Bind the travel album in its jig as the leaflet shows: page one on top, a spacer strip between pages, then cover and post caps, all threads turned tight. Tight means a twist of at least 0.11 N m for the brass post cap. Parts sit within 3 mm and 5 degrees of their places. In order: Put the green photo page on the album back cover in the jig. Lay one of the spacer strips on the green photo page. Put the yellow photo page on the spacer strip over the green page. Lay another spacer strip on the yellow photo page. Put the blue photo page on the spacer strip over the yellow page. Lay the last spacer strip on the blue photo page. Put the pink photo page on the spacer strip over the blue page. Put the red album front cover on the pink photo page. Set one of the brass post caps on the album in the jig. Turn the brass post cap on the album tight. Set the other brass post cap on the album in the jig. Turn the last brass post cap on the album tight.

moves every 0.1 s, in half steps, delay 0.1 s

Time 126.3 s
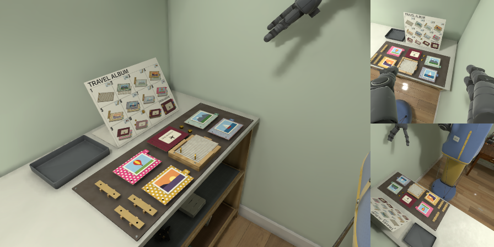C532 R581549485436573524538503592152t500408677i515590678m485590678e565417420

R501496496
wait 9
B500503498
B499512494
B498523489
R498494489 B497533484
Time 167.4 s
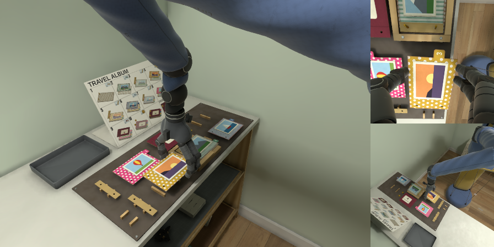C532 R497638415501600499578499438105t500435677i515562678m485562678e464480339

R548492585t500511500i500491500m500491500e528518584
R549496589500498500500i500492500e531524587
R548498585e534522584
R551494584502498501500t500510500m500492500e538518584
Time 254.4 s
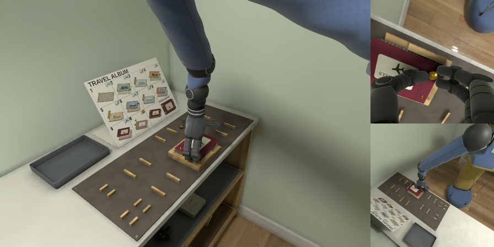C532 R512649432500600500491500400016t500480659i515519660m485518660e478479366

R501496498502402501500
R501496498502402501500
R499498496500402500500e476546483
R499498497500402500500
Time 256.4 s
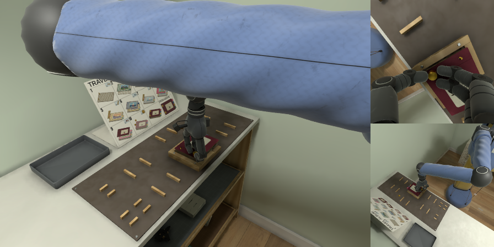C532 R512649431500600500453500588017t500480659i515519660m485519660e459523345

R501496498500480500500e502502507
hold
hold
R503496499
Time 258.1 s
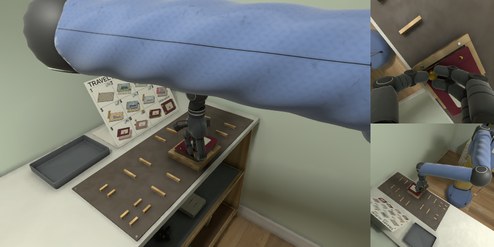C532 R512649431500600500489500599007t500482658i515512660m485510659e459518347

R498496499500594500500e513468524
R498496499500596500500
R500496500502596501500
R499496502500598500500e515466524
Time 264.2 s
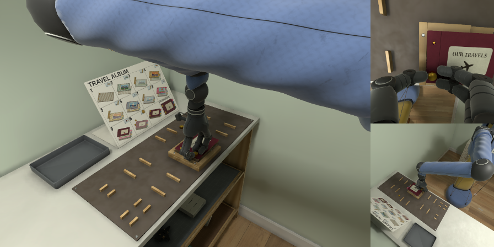C532 R512649431501600500544500590017t500479659i515519660m485519660e460513348

R503498497499406502500
R503496499500406500500
R503498499500404500500e496542494
R503496499500414500500
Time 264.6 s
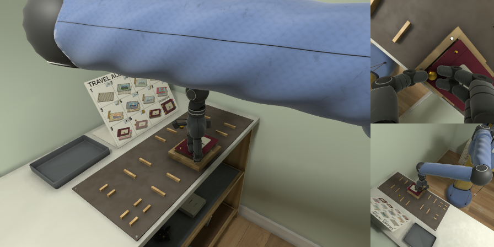C532 R512649431501600500473500596017t500479659i515519660m485519660e459521345

R503498499500450500500
hold
hold
Ri500499500
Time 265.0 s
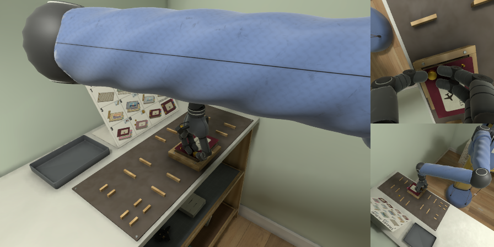C532 R512649432501600500445501584017t500479659i515519660m485519660e459524345

Ri500495500m500495501
R501498496
Ri500495500m500495500
Ri500495500m500494500
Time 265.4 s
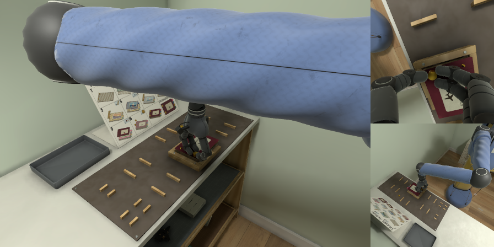C532 R512649432501600500445501584013t500479659i515514660m485514661e459524345

Ri500495500m500494500
Ri500500499m500494500
Rt500503499i500499499m500499499
R501498496499506502500t500506497i500497497m500499497
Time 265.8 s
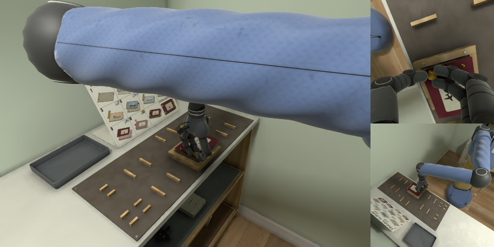C532 R512649432501600500445501584009t500479659i515512660m485510661e459524345

R501498496499540502500i500496498e504486514
R501496498500576500500t500504498i500497499m500498498
R501496498500592500500i500497499e505468515
R501496498500594500500t500504498m500497498
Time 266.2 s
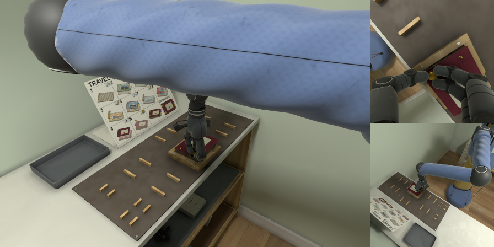C532 R512649431500600499491501600008t500481658i515512660m485511659e460518347

R501496498500594500500t500505498i500496498m500496498
R501498498500594500500e510468519
R500496500500594500500t500506498i500495498m500495499
R500496500500596500500
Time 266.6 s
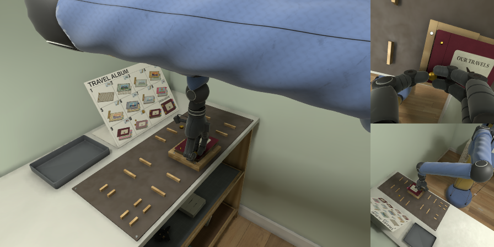C532 R512649431500600499559501581007t500482658i515511660m485511659e462510350

R500496500500600500500m500495498e513466522
R500498500500600500500
R500498500500598500500e515466522
R500496500500598500500
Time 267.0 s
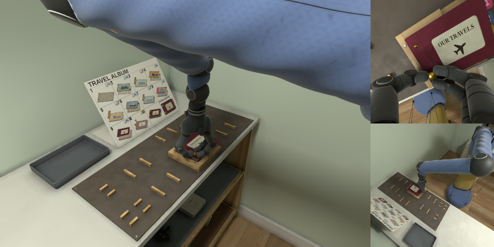C532 R512649431500600500598500519006t500482658i515511660m485511660e465501354

R500498500500600500500e520464526
R502498501500600500500
R502498501500598500500e522462527
R501498503501598498500
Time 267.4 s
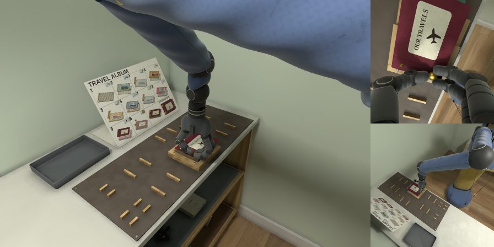C532 R512649432499600500584500446006t500482658i515511660m485511660e469492359

R502496501500598500500
R502496501500600500500e530466534
R502498501500598500500
R504498501500598500500
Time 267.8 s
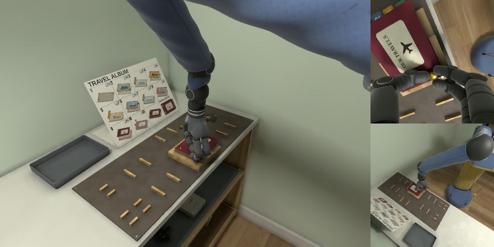C532 R512649432500600500524500403006t500483658i515511660m485511660e475483364

R503498499500598500500i500494498m500493497e534470535
R504498499500600500500
R504498499500600500500
R503498499500600500500
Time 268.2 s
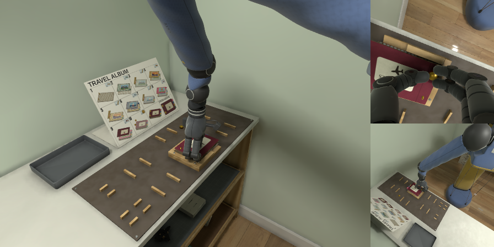C532 R512649432500600500450500413006t500483658i515511660m485511660e482475370

R503498499500598500500e543476541
R503498499500600500500
R503498499500600500500
R503498499500600500500
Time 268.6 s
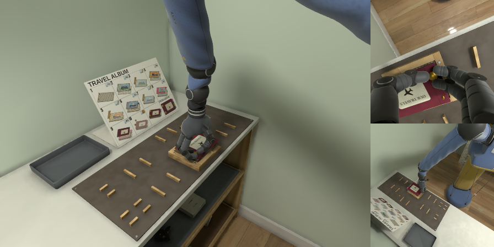C532 R512649431500600500404500471006t500483658i515511660m485511660e491467377

R503498499499602502500e552480544
R503498499499604502500
R503498499500594500500
R503498499500556500500
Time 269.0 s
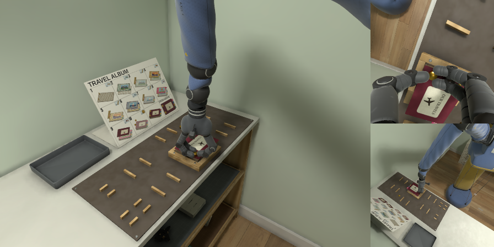C532 R512650431500600500411500545006t500482658i515511660m485510660e502462384

R503498499500518500500
hold
hold
R503496499t500504499i500496498m500496498
R503496499500492500500t500501499i500499499m500499499
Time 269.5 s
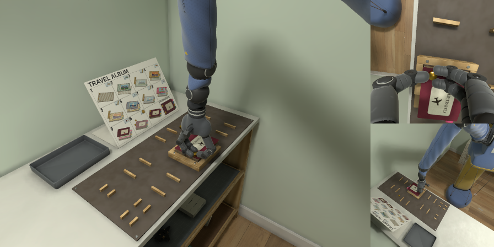C532 R512649431500600500415500552006t500482658i515511661m485511660e503461385

R503496499502454501500t500499500i500501500m500501500e481516493
R502496501502416501500t500498500i500502500m500502500
R502496501501396498500t500497500i500503500m500504500
R503498499501394498500t500495500i500504499m500506500
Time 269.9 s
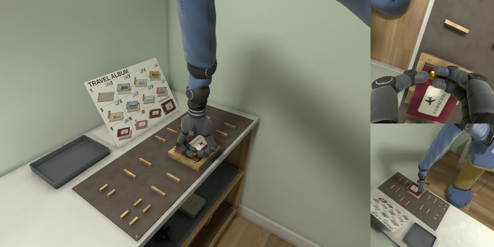C532 R512649431500600500401500513010t500480659i515514661m485512660e496464380

R503498499500396500500i500506499m500507500e456540476
R503496499500400500500t500501500i500506499
R501496498500400500500i500503500
R501498498500400500500i500500499e463542478
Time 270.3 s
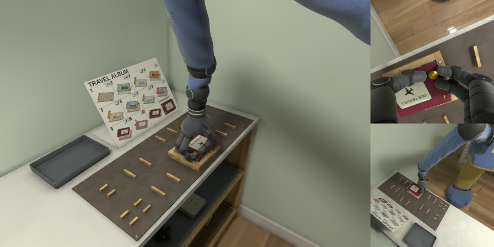C532 R512649432500600500421500439019t500478659i515520660m485519660e485472372

R501498498500402500500i500499500
R501496498500402500500
R501496498500400500500e469544480
R499498497502402501500
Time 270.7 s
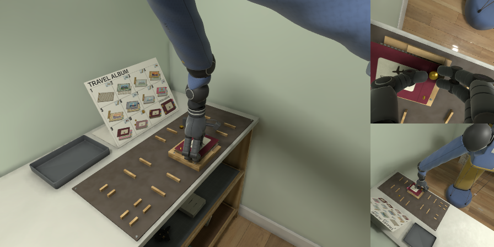C532 R512649432501600500485500401018t500479658i515520660m485519661e477480366

R501498498502402501500
R501496498500402500500e474546482
R501496498500402500500
R501498498500400500500
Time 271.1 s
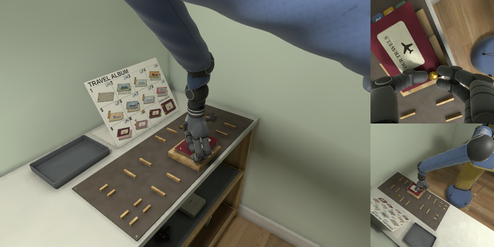C532 R512649432500600500557500418018t500479658i515520660m485519661e471489360

R501498496500402500500e481546487
R501498496500402500500
R501496496500402500500
R501498496500402500500e485546488
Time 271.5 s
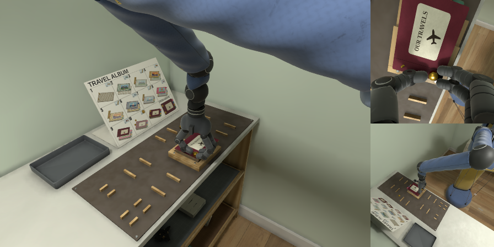C532 R512649432501600500598499480018t500479658i515519660m485519661e465498354

R501498496499402502500
R503496497499402502500
R503498497500402500500e490546492
R503496497500400500500
